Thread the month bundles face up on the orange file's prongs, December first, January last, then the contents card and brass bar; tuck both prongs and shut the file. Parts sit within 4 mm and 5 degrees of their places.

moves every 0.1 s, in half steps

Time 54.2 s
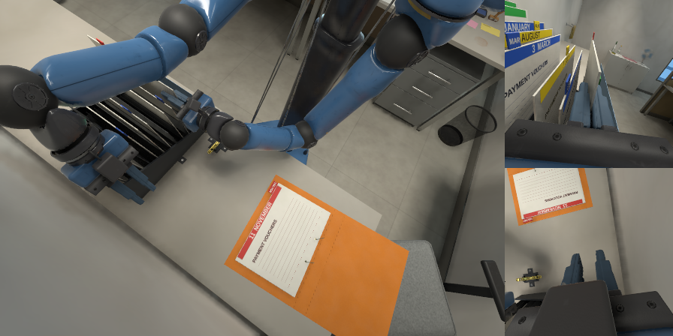C567 R458616280542587473445500416022e472588362 L454631356417505556555483582006e565668351

L551498470
L572498457
L586500447
L591498442
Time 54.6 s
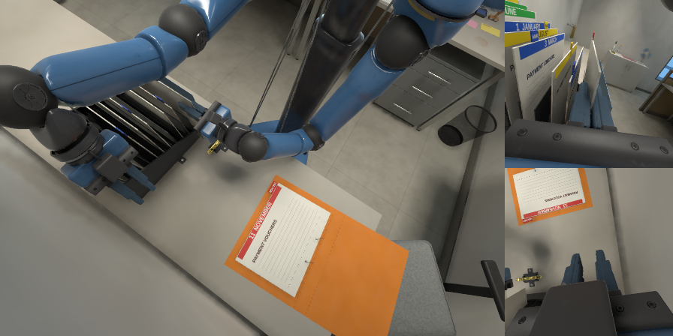C567 R458616279542587473445500416022e472588362 L468631347417505556554483582006e573670351

L591498442
L591500442
L591500442
L591498442
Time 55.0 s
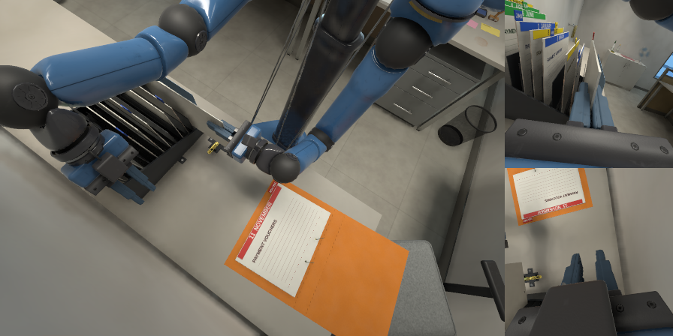C567 R458616280542587473445500416022e472588362 L488631333417505556555483582006e582672350

L591498442
L591498442
L591500442
L591500442
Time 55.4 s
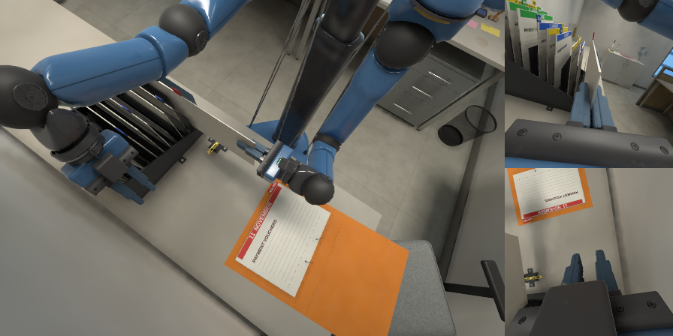C567 R458616279542587473445500416022e472588362 L508631320417505556555483582006e586672347

L585498442
L557502436498500500500
L522506427496500501500
L490512420494502499500
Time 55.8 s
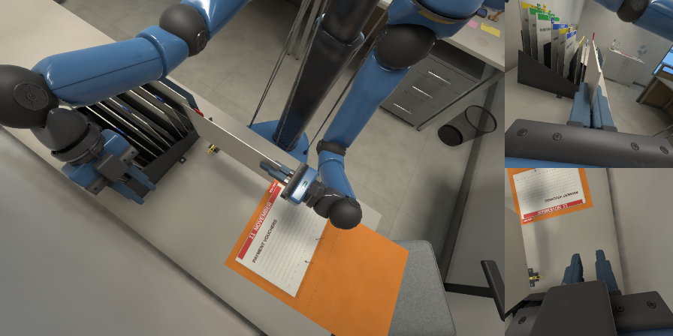C567 R458615280542587473445500416022e472588362 L520631305417506556555484582006e588670338

L469514417491500498500
L452514417489500498500
L442514415487500497500
R506500499502498500500 L435514412487498497500
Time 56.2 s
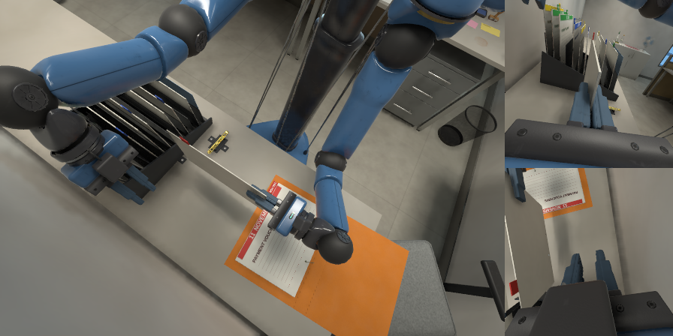C567 R458616279542587473445500416022e472588362 L511635287418512557556490582006e582662322

R511504495 L433512415489498498500
R517508492 L434508417489498498500
R521514493502500500500 L437502422489496498500
R522518497 L446494432
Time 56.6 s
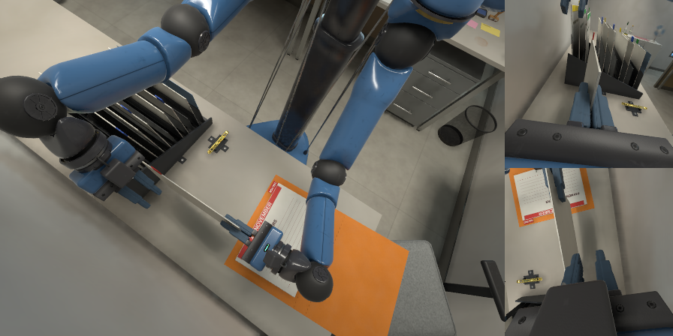C567 R461618278542587474446502416022e474587361 L496637269418518555555496584006e573650308

R520520499502498500500 L455486447496496501500
R513514501 L473488471
L490494492
L498498500500500502500
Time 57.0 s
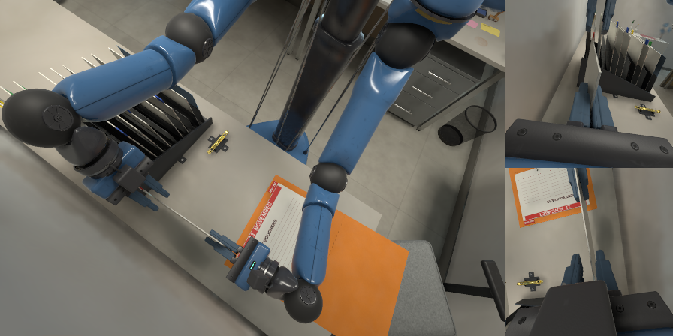C567 R464621278543587476447502415022e475591360 L490635262417519553553497585006e569643302

hold
R500500500
hold
hold
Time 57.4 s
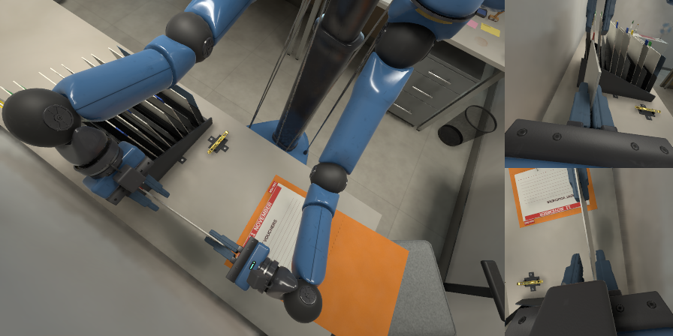C567 R464621278543587476447502415022e475590360 L490635262417518553554498584006e569643302

R509514496
R519530492500500502500
R526548488
R527554485 L502498500
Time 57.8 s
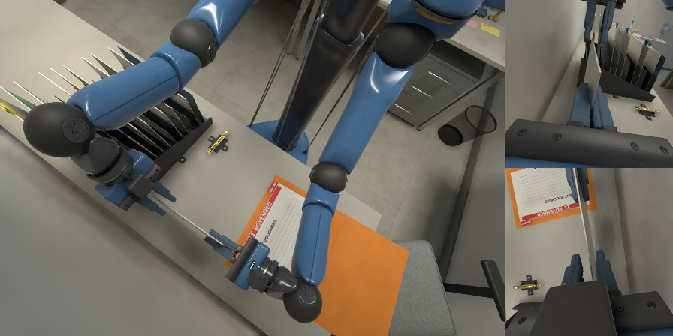C567 R467627276542587476447502415022e478594359 L490635262417519553554498584006e569643302

R524548486
R516530490
R508514498
R502504502
